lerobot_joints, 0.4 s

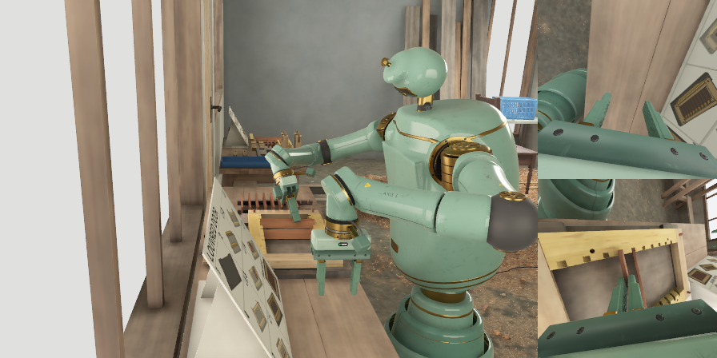R joints 67 50 -62 112 128 -87 73, 428 -114 56, -22 62 -75, 0 77 64, 5. L joints 93 81 -82 127 122 -108 -10, 399 362 84, 0 0 -100, 100 1 0, 56. Torso joints 228. Base. Camera 598 1220 553, -6 -96 -27, -100 6 2
{"right_j1.pos": 66.8, "right_j2.pos": 49.8, "right_j3.pos": -61.9, "right_j4.pos": 112.1, "right_j5.pos": 128.3, "right_j6.pos": -87.1, "right_j7.pos": 72.9, "right_grip.pos": 5, "left_j1.pos": 93.3, "left_j2.pos": 81.4, "left_j3.pos": -82.4, "left_j4.pos": 126.7, "left_j5.pos": 122.5, "left_j6.pos": -108.5, "left_j7.pos": -9.5, "left_grip.pos": 51, "t1.pos": 228.4, "forward.pos": 0.0, "left.pos": 0.0, "turn_left.pos": 0.0}

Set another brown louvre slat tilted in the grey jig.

{"right_j1.pos": 65.4, "right_j2.pos": 47.5, "right_j3.pos": -62.8, "right_j4.pos": 111.0, "right_j5.pos": 125.0, "right_j6.pos": -85.5, "right_j7.pos": 72.6, "right_grip.pos": 0, "left_j1.pos": 93.3, "left_j2.pos": 81.4, "left_j3.pos": -82.4, "left_j4.pos": 126.7, "left_j5.pos": 122.5, "left_j6.pos": -108.5, "left_j7.pos": -9.5, "left_grip.pos": 51, "t1.pos": 228.4, "forward.pos": 0.0, "left.pos": -0.1, "turn_left.pos": 0.0}
